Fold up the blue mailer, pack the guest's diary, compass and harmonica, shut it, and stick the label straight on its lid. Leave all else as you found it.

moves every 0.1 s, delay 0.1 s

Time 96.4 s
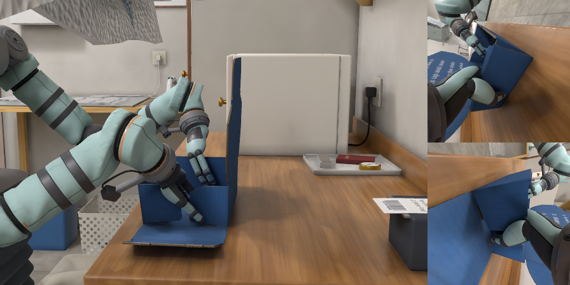C510 R493567470559581495509500600000t512533604i517544604m504542605e406562429 L497565524540592497507500600004t513464602i518448603m503447603e426554578

hold
Rt502530484i498479488 Lt506472482i499514494m501506497
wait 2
L498501498500500496500
L498505499500500492500
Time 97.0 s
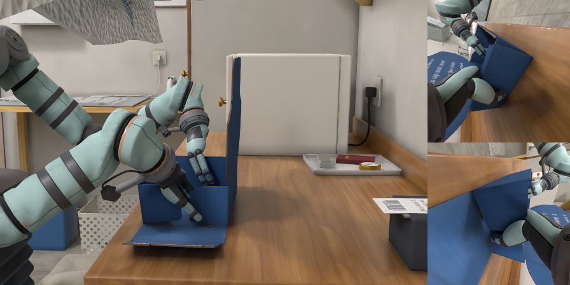C510 R493567470559580495509500600000t512533604i518543604m504542605e406562429 L497565524541591497507500600004t513463602i518448604m504447603e426554579

L498506499499500491500
L499509499499500493500t505473483m500508496
L499511499500501494500
L499513500500501494500i499517493m500506498
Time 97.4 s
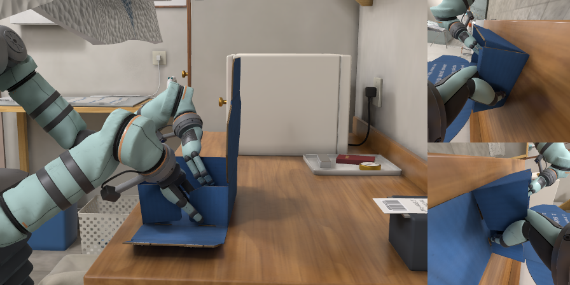C510 R493567470559580495509500600000t512534604i518544605m504542605e406562430 L497565524551586496507501600004t512463602i517448603m504446603e422557579

L500513500500501495500
L500513500
hold
hold
Lt503485493i501508497m500503499
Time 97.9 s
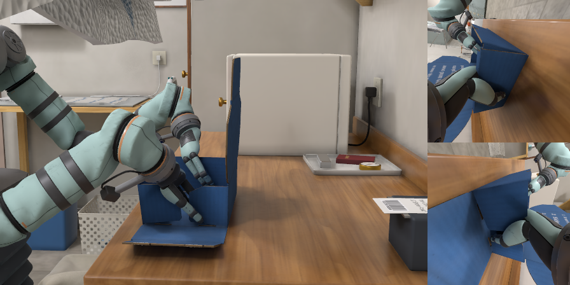C510 R493567470559580495509500600000t512534604i518544605m504542605e406562430 L496565524552585497506500600004t511463602i515448603m504447603e421558579

Lt501500500i501500500m500501500
Lt500501500i500499500m500499500
Lt501501500i499498500m500498500
Li499498500m500497500
